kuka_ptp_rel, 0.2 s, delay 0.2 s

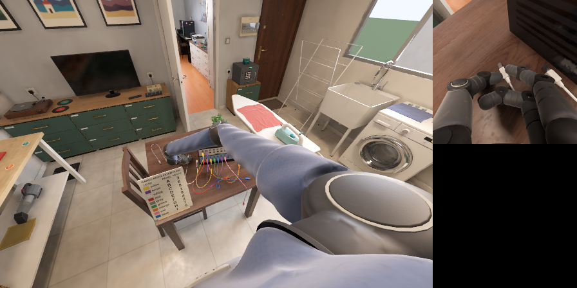R joints 66 17 -110 52 -53 -49 -76, 978 -306 762, 46 -55 -70, -86 -47 -20, 0, tips 0 -15 168, 15 9 175, -15 -25 119. Torso joints 917. Base. Camera 128 -49 1737, 61 -39 -69, -54 -84 0

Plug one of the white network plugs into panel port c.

PTP_REL {A1 0.01, A2 0.02, A3 0.01, A4 0.06, A5 -0.02, A6 -0.03, A7 0.03}
GRIP(0.5)
SET_thumb({thumb_x 0.0, thumb_y 2.6, thumb_z -0.2})
